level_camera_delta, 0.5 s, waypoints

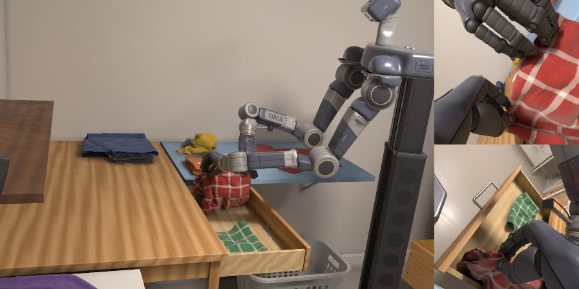R 163 608 1822, -21 97 9, 28 14 -95, 0, tips 18 35 124, 24 52 125, 8 49 126, -13 47 122, -28 49 110. L 24 618 1781, -50 77 39, 0 45 -89, 0, tips 14 -40 124, 19 -58 125, 1 -53 128, -12 -47 122, -27 -49 109. Base. Camera 1493, 2 27 96, 100 -9 0

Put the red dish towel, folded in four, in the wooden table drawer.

R521547450501500496499t501533484i496485493m496489494r500501500l500500500 L521537450503497497500t505468484i500517493m505515492r500500500l500500500 B500500500
